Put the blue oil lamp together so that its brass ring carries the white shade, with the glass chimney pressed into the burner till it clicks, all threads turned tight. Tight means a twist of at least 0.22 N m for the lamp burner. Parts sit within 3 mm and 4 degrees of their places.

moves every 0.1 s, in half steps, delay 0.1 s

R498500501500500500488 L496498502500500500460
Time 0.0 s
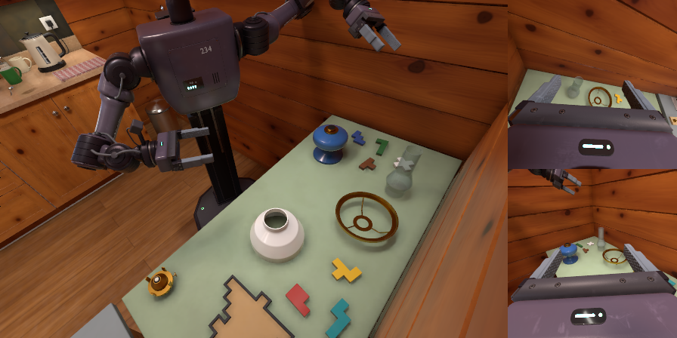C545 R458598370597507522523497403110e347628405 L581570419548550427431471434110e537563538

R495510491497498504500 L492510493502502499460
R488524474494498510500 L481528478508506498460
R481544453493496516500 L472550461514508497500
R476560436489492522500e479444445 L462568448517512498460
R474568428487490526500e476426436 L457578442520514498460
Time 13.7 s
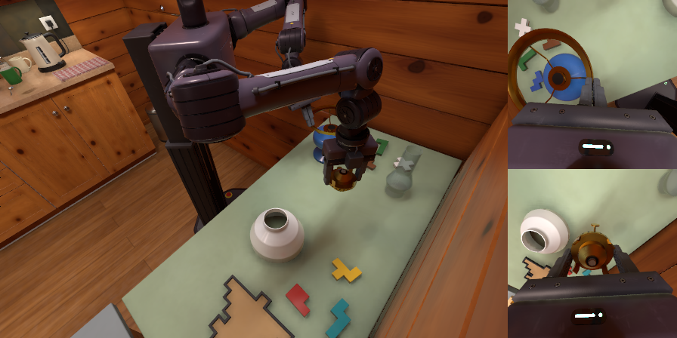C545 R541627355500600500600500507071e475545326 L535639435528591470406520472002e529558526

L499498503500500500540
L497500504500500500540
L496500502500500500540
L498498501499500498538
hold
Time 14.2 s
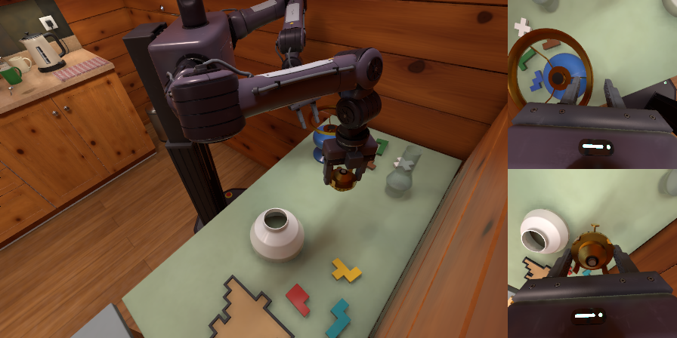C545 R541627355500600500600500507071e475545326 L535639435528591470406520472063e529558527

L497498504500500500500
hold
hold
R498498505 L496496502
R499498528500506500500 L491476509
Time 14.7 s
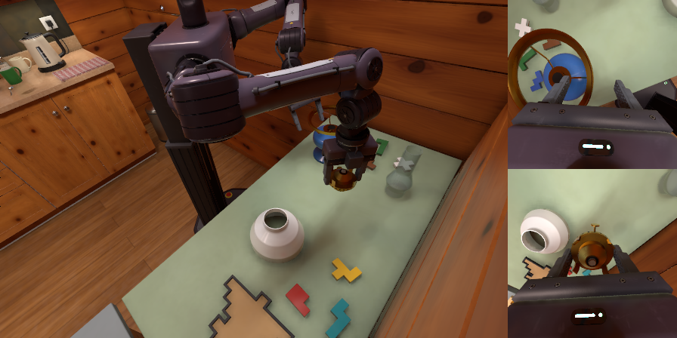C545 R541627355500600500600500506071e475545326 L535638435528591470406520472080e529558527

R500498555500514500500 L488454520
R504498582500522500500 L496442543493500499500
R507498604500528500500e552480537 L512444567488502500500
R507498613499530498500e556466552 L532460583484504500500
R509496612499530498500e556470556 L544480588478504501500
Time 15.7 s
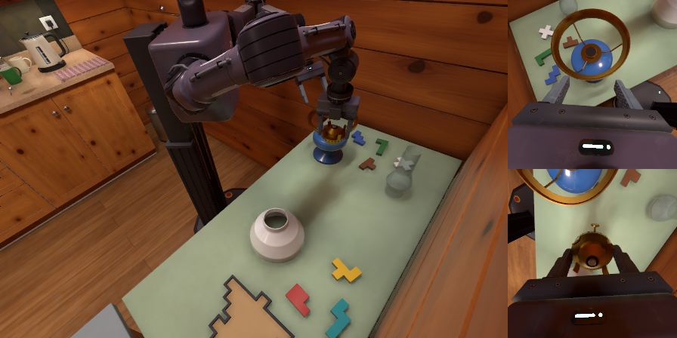C545 R547626407500600500589500455071e501535352 L547636468525573436404509473080e486571573

R512494589502538499500e539494572 L510594515467504498500
R509496584502538499500 L509600500470504498500
R508496578502536499500e529500569 L508600489471504498500
R506496574500536500500e521492571 L508596477471504498500
R505498571499536498500e520500566 L509588466471506498500
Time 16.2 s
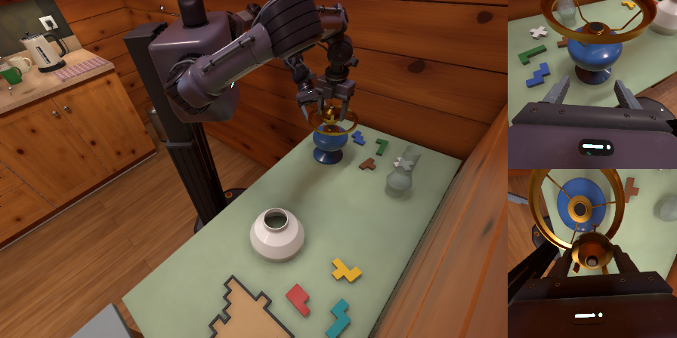C545 R551625433500600500565500424071e510534372 L551665468523548415403502475080e490581570

R504508553501528497500e520512548 L508560457477504499500
R501516531502516499500 L507532455484502500500
R500512512 L503512469
R497502499500502500500 L499500485497500499500
hold
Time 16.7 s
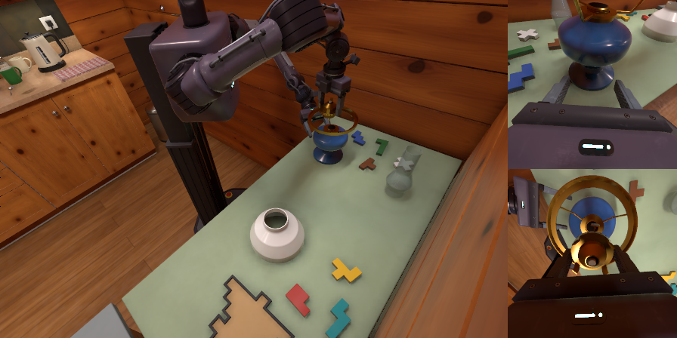C545 R551628439500600500556500417071e513536379 L552672461521539410403500477080e498590563

hold
hold
hold
R498500496 L501498497
R499500494
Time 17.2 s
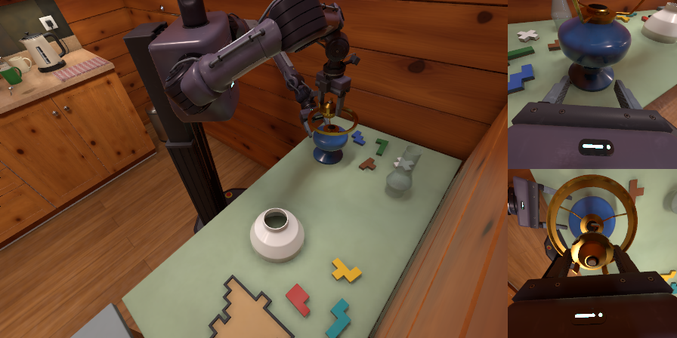C545 R552628439500600500556500417071e513536379 L552672461522539410403500477080e498590563

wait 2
L499498498
hold
R500504500 L500502491
R506522503 L503508476e521506484
R514540508 L507514462
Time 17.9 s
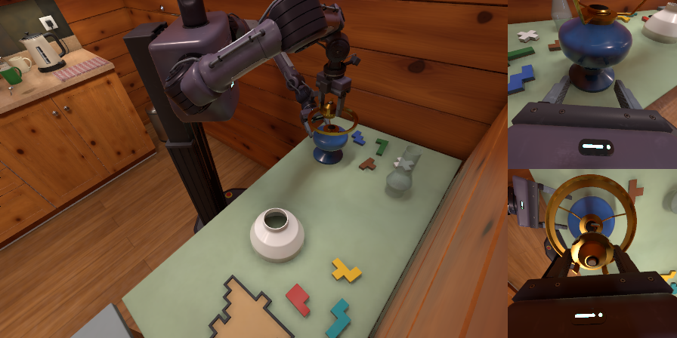C545 R552629439500600500556500417071e514538379 L553672459522539410403500477080e500591562

R518554513502500499500 L509518454
R518556513 L507520450
R508542507 L508518452
R501526502 L505518463
R497518499 L500514479
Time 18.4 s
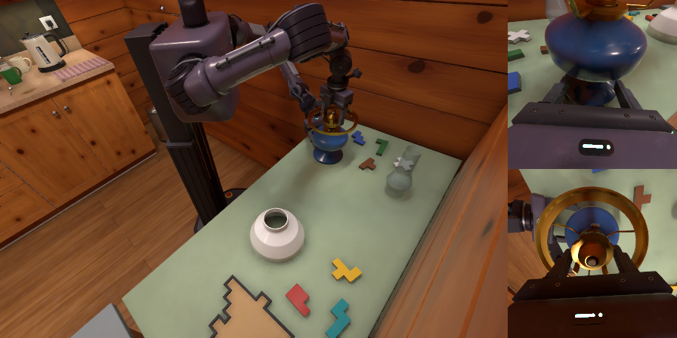C545 R557642442500600500556500417071e517545384 L556678447521539410403500477080e507598553

R497512499 L499512494
hold
R499502498
hold
hold
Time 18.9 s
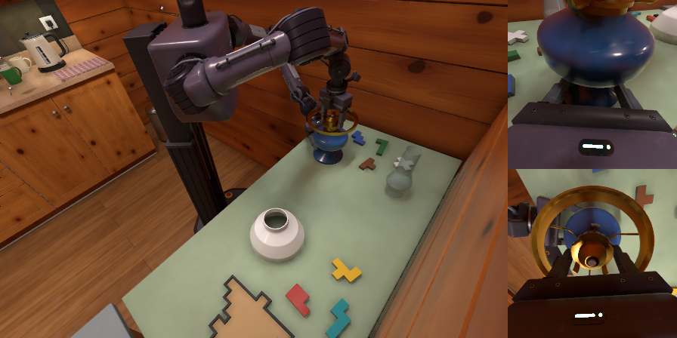C545 R556644442500600500556500417071e518546384 L556679446522537410403500477081e507599552

R497502499502542499500
R497502499502584499500
R497500499499598498500
R497500499500598500500e506520499
R497500499500600500500e502504504
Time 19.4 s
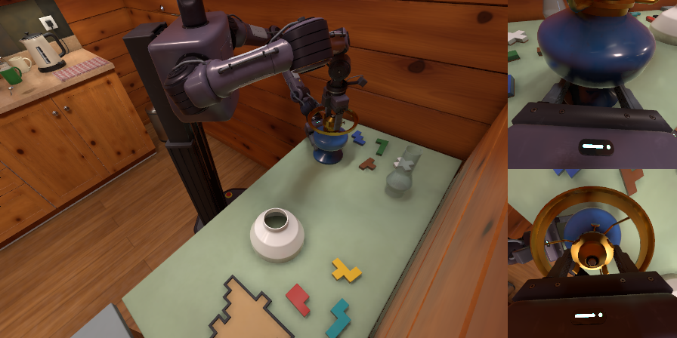C545 R557645442500600500500500400071e519551382 L556679446521537410403500477081e507599552

R497500499500600500500e501504506
R497500499500600500500e501504506
R496500497500598500500e500498504
R496500497500598500500e501500506
R496500497500598500500e501502506
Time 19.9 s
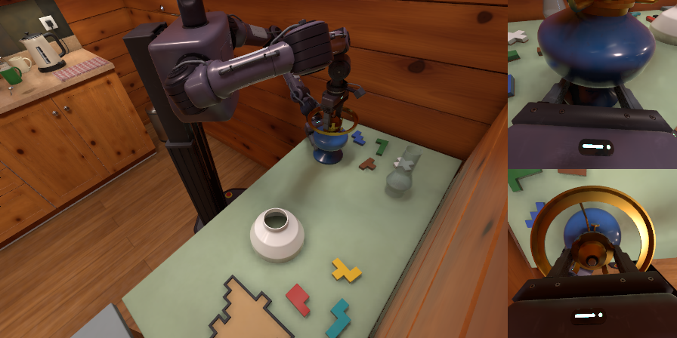C545 R557645442500600500419500442071e519551383 L556679446521537410403500477081e507599552

R496500497500598500500e502506504
R496500497500600500500e502504504
R496500497500600500500e502506504
R496500497500598500500e500500504
R496500497502598499500e501502502
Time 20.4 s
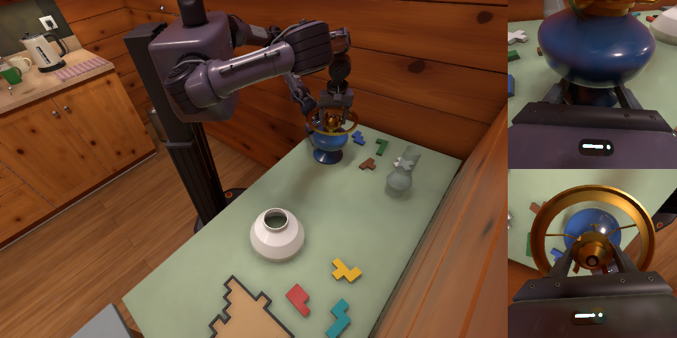C545 R557645442500600499409500541071e519551383 L556679446521537410403500477081e507599552

R496500497502598499500e500500500
R496500497500598500500
R496500497500600500500e504520495
R496500497500600500500e503510501
R495500498500592500500e501504502
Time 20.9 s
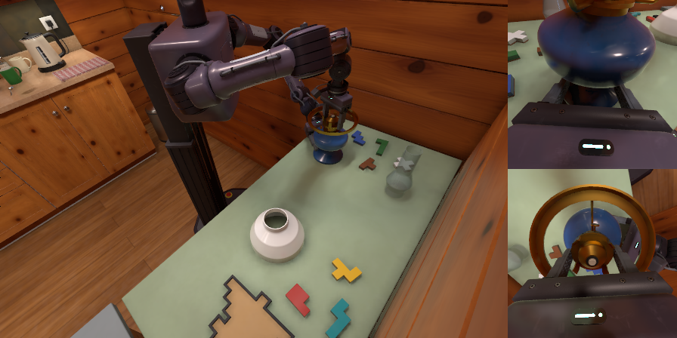C545 R557645442500600500480500598071e520553382 L556679446521537410403500477081e507599552

R495500498500556500500
hold
R495500498500502500500
hold
R495500498500500500531
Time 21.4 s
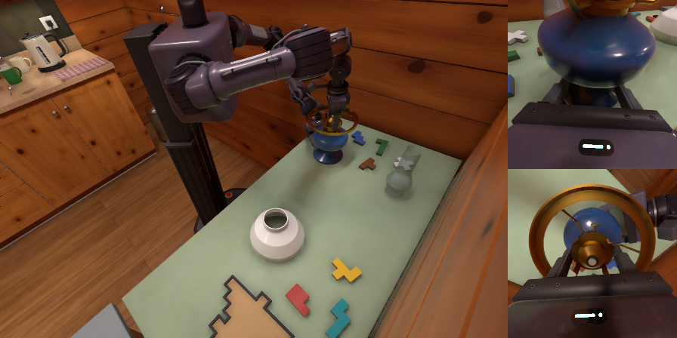C545 R557645442500600500506500600071e520554382 L556679446521537410403500477081e507599553

hold
hold
hold
R497500499
hold
R499500498500492500500
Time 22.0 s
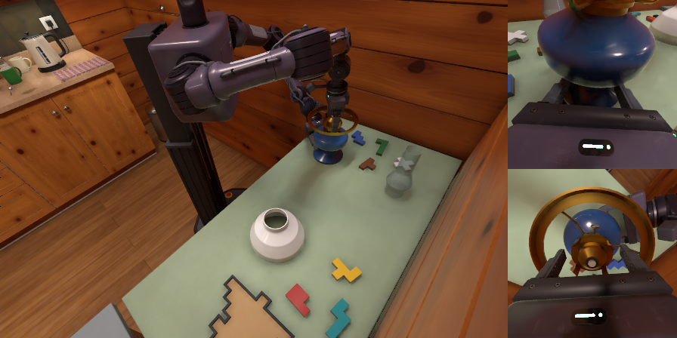C545 R557645442500600500505500600102e520554382 L556679446521537410403500477081e507599552

R498500496500454500500
R498498496500412500500e495476512
R499498498500394500500
R499498498500392500500e494470517
R499500498500392500500
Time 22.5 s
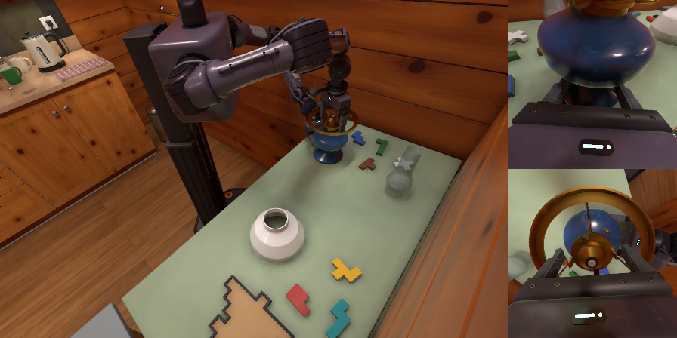C545 R556645442500600500443500582102e518548384 L556679446521537410403500477081e507599552

R501500497500392500500
R498500496500392500500e490472519
R498498496500392500500
R499498498500394500500
R499500498500394500500e487470526
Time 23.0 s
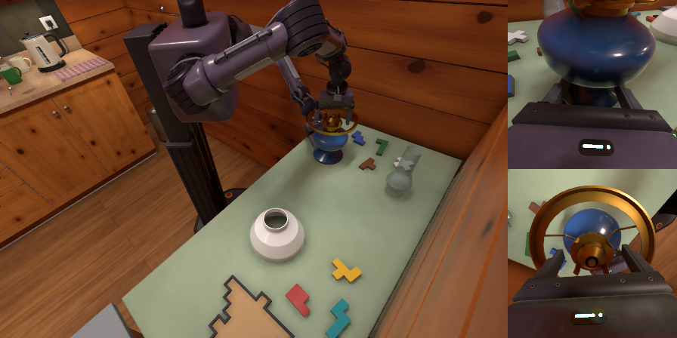C545 R557645442500600500400500493102e516540389 L556679446521537410403500477080e508599552

R499500498500392500500
R499498498500392500500e493488513
R498498496500392500500e500502500
R501500497500392500500e502504499
R501500497500392500500e501500502
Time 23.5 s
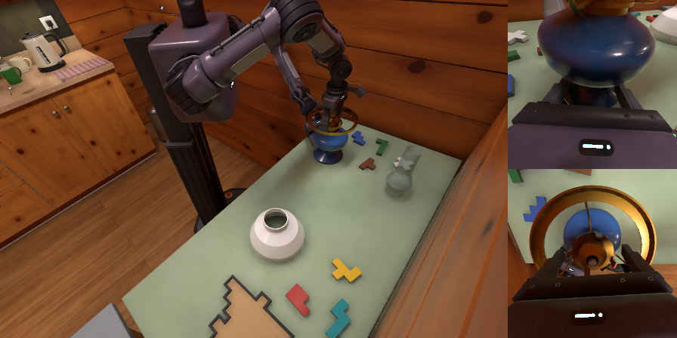C545 R557645442500600500465500406102e514536391 L556679446521537410403500477080e508599552

R499500498500394500500e499498503
R497498499500392500500e501502502
R497498499500392500500e502504499
R499500498500392500500e501502502
R499500498500392500500e500500504
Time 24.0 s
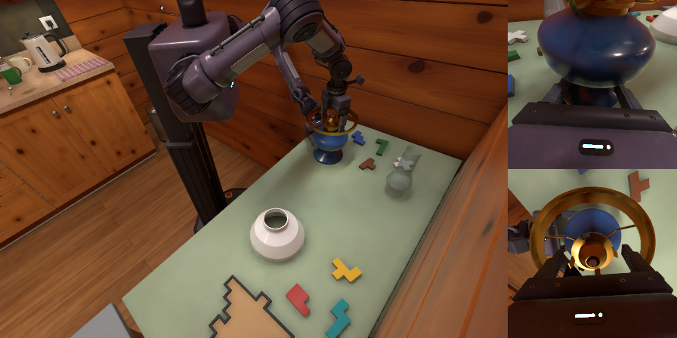C545 R557645442500600500563500422102e514536392 L556679446521537410403500477081e508599552

R499498498500392500500e501502502
R498500496500392500500e501504502
R498500496500392500500e500502504
R499498498500392500500e502502504
R499498498500392500500e504504503
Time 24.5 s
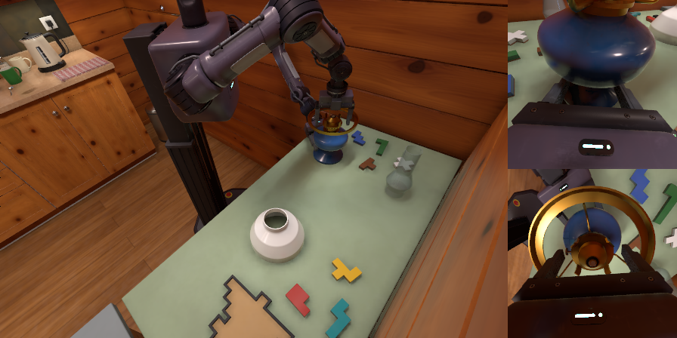C545 R557645442500600500600500504102e513535392 L556679446521537410403500477080e508599552

R499500498500392500500e503506501
R499500498500392500500
R499500498500394500500
R498498496500392500500
R498498496500400500500
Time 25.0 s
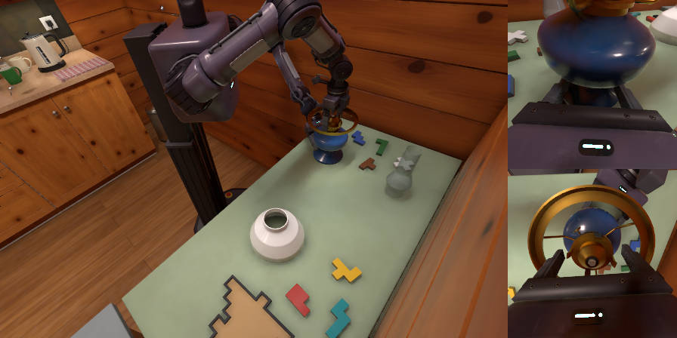C545 R557645442500600500538500592102e511532395 L556679446521537410403500477080e508599552

R499500498500438500500
hold
R500500496500498500500
hold
R499498498500500500460
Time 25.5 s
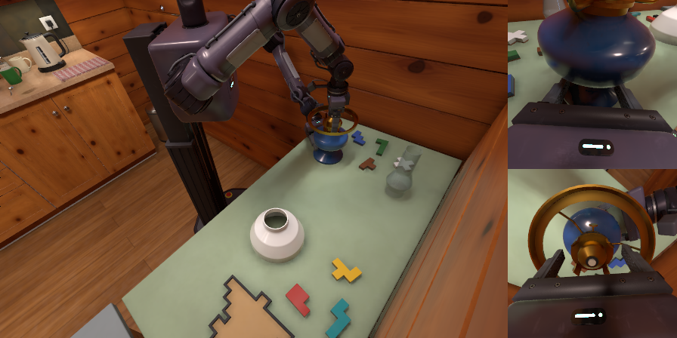C545 R557645442500600500511500599102e510530397 L556679446521537410403500477081e508599552

R497498499500500500460
R497500499500500500460
hold
R499500498500502500460
R499498498500502500460
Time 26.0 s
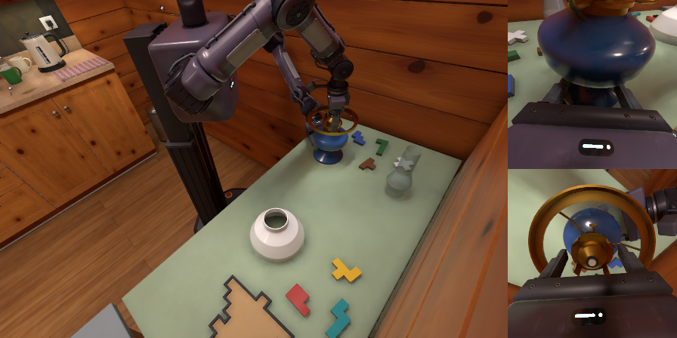C545 R557645442500600500512500599072e510530398 L556679446521537410403500477081e508599552

R499498498500500500490
R499498498500500500490
R499498498500506500490
R499500498500544500500
R499500498500584500500
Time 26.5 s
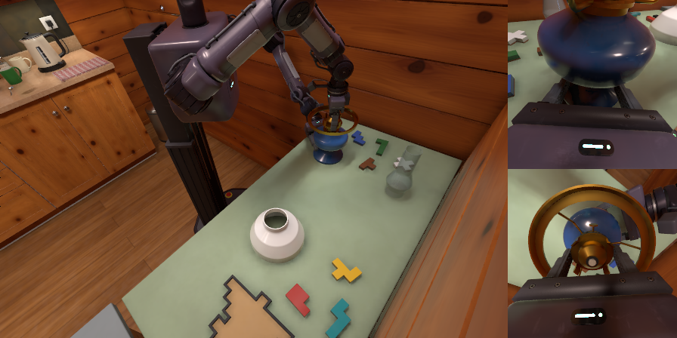C545 R557645442500600500535500594071e511531396 L556679446521537410403500477080e508599552

R499500498500600500500
R499500498500602500500
R499500498500602500500
R499500498502602499500
R499500498502604499500
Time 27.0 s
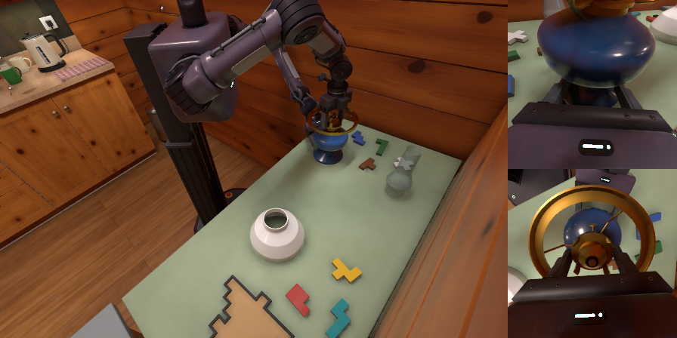C545 R557645442500600500597500523071e515538390 L556679446521537410403500477080e508599552

R501500497502604499500
R501500497502602499500
R501500497502602499500
R501500497502604499500
R501500497502604499500
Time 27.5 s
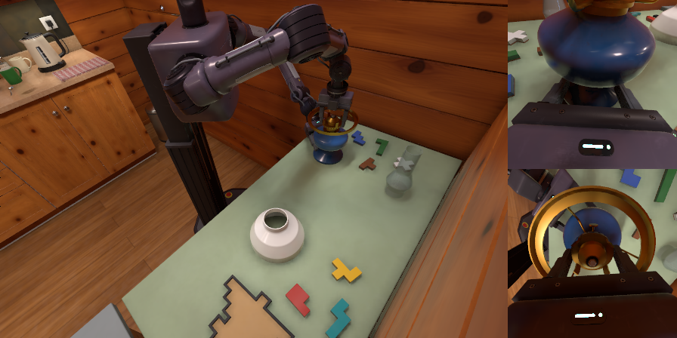C545 R557645442500600500579500439071e518547384 L556679446521537410403500477080e507599552

R501500497502602499500
R500500496501602497500
R500500496499604498500e504512498
R500500496500604500500e501502502
R500500496500604500500e499496507
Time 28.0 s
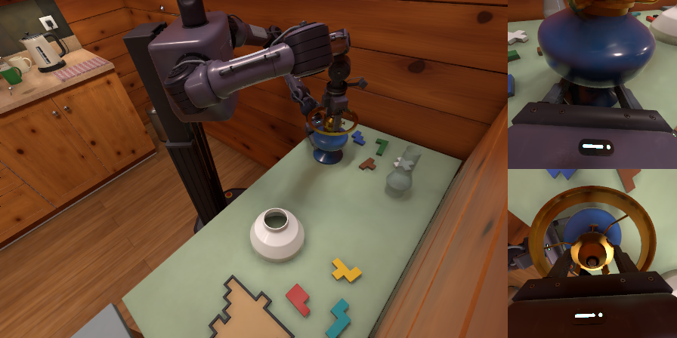C545 R557646442500600500482500402071e519552382 L556679446521537410403500477081e508599552

R500500496500604500500
R500500496500602500500e501502506
R500500496500602500500e499496503
R500500496500604500500e500498504
R500500496500604500500e499496503
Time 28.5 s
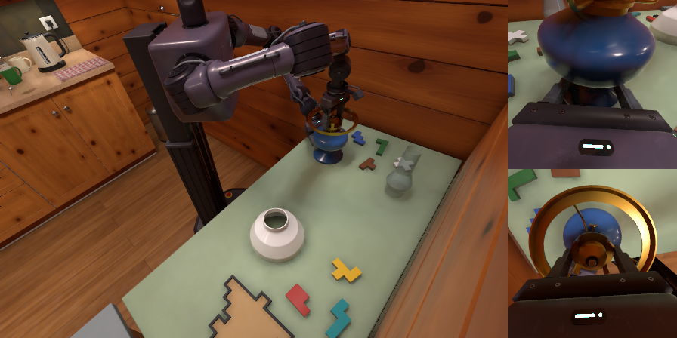C545 R557646442500600500408500461071e520552383 L556679446521537410403500477080e508599552

R500500496500602500500e500500504
R498500496500602500500e500500504
R498500496500604500500e502504504
R498500496500604500500e500500504
R498500496500602500500
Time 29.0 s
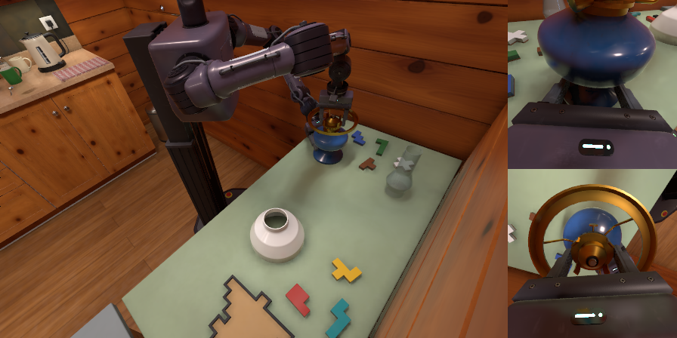C545 R557646442500600500412500547071e519552383 L556679446521537410403500477081e508599552

R498500496500602500500e501504502
R498500496500604500500e501500506
R498500496500602500500
R498500496500602500500
R498500496500596500500
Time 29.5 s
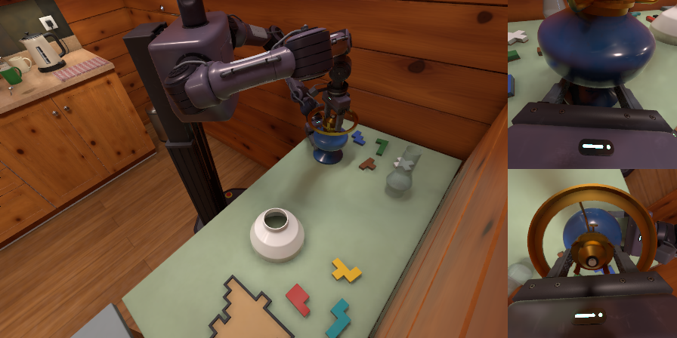C545 R557646442500600500491500600071e520556381 L556679446521537410403500477081e508599552

R498498496500560500500
hold
hold
R498498496500500500500
hold
R499498498500500500531
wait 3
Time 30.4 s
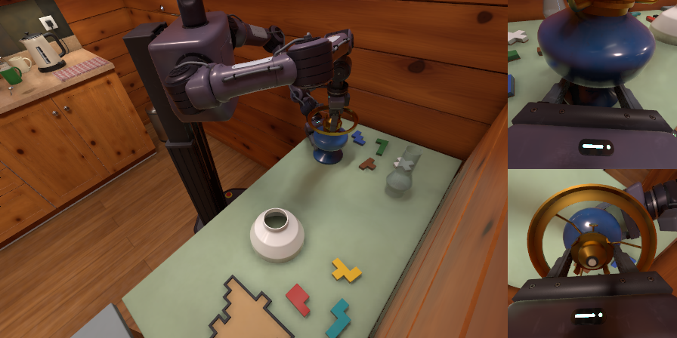C545 R557646442500600500518500598071e521558381 L556679446521537410403500477080e508599552

hold
hold
R497500499
hold
R496500497500492500500e499492507
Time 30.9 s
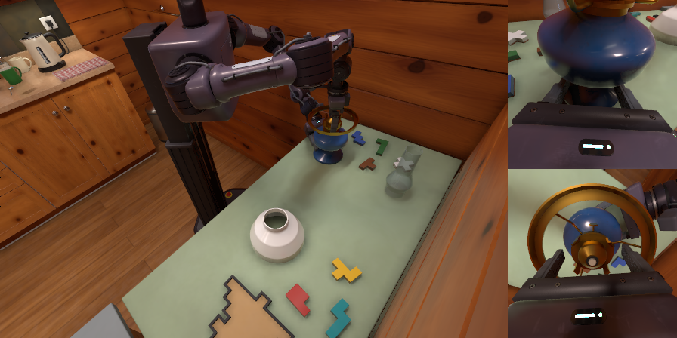C545 R557646442500600500517500599102e521558381 L556679446521537410403500477081e508599552

R498500496500456500500e498482508
R499498498500418500500
R499498498500402500500
R498500496500400500500
R498500496500400500500e494474510
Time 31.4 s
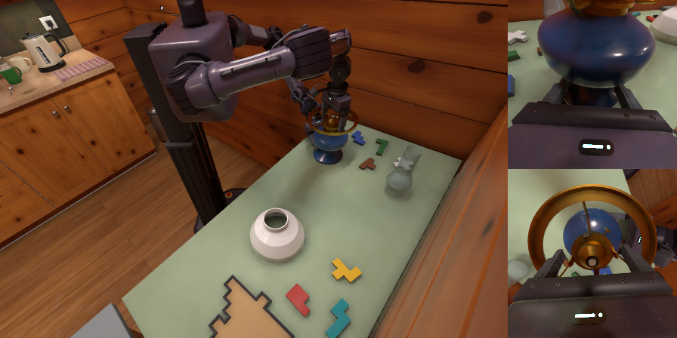C545 R557646442500600500441500581102e520553382 L556679446521537410403500477081e508599552

R499500498500400500500
R499498498500398500500
R499498498500398500500e492472518
R499498498500400500500
R499500498500400500500
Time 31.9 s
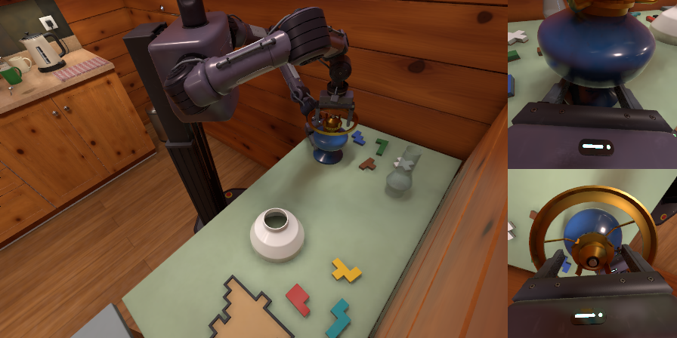C545 R557646442500600500400500496102e517545386 L556679446521537410403500477080e507599553

R499500498500398500500e490472519
R498498496500398500500
R499498498500400500500
R499500498500400500500
R499500498500400500500
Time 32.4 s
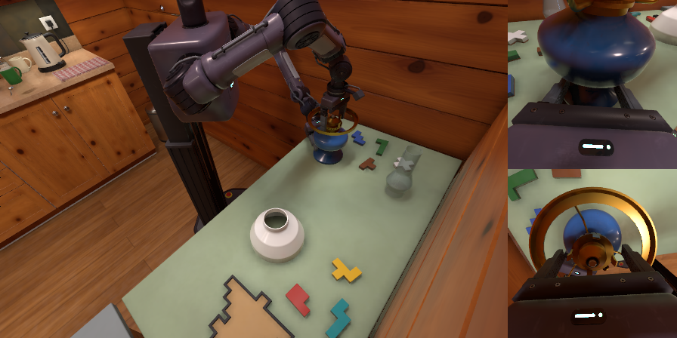C545 R557646442500600499447500415102e514537391 L556679446521537410403500477081e508599552

R499498498500406500500e497494506
R498498496502442499500
R498500496
R499500498500498500500
hold
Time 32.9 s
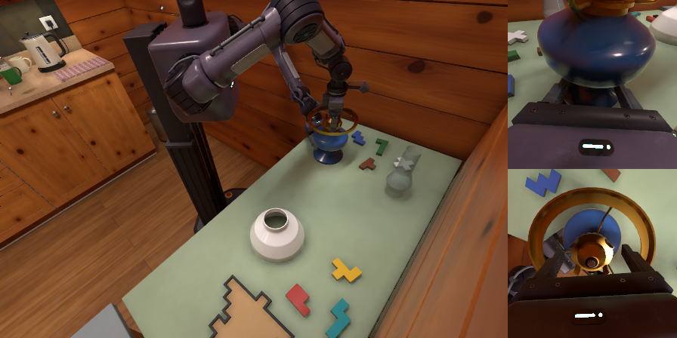C545 R557646442500600500480500402102e514536391 L556679446521537410403500477081e508599552

hold
R498498496500500500460
R498498496500500500460
R499500498500500500460
R499500498
R499500498500500500460
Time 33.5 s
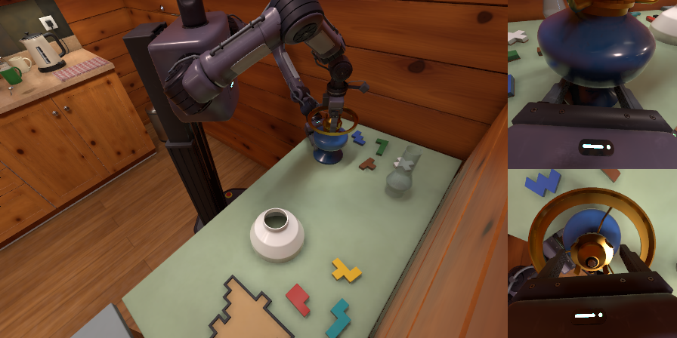C545 R557646442500600500480500402081e514536392 L556679446521537410403500477081e508599552

R499498498500500500460
R498498496500508500490
R498500496500544500490
R498500496500584500490
R496500497500600500500
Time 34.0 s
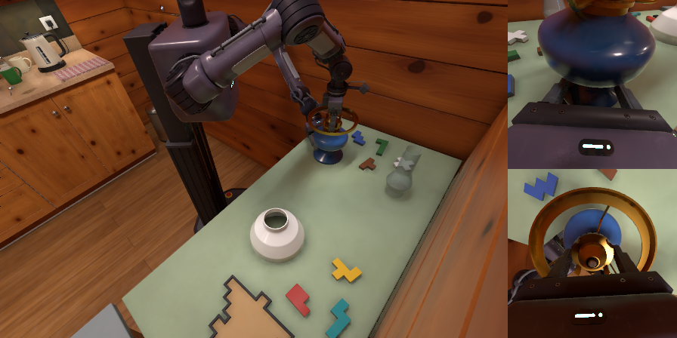C545 R557646442500600500449500414071e515539389 L556679446521537410403500477081e508599552

R496500497502604499500
R496500497502604499500e510528485
R495500498502604499500
R495500498502602499500
R496500500502602499500
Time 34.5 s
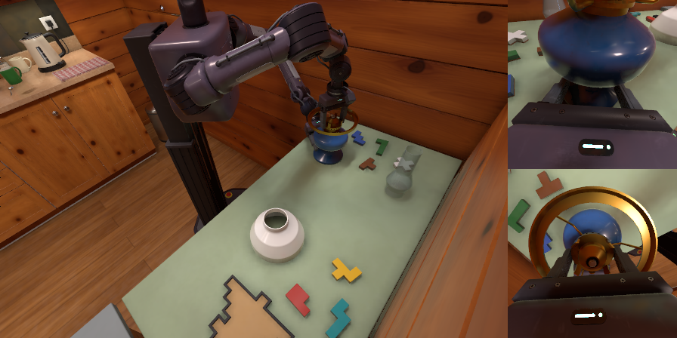C545 R557646442500600499400500496071e518547384 L556679446521537410403500477081e508599553

R496500500502604499500e509528495
R496500502502604499500
R496500502501602497500e504514500
R496502502499600498500e502506504
R496502502500586500500
